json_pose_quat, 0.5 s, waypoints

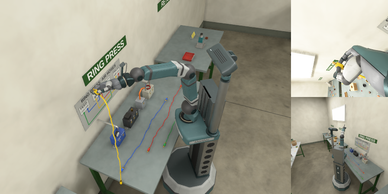R 631 225 794, 60 77 21, 76 -47 -44, 3, tips 17 33 107, 18 58 108, 6 45 63. Base. Camera 477 1004 1473, -8 -71 -70, -98 17 -7
{"arm": {"position": [0.631, 0.225, 0.794], "rotation": [0.494, -0.613, -0.139, -0.601], "gripper": 0.003, "thumb": [0.017, 0.033, 0.107], "index": [0.018, 0.058, 0.108], "middle": [0.006, 0.045, 0.063]}, "base": [0.000, 0.000, 0.000]}

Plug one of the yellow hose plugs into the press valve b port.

{"arm": {"position": [0.630, 0.225, 0.794], "rotation": [0.494, -0.613, -0.139, -0.600], "gripper": 0.000, "thumb": [0.019, 0.054, 0.092], "index": [0.025, 0.033, 0.089]}}
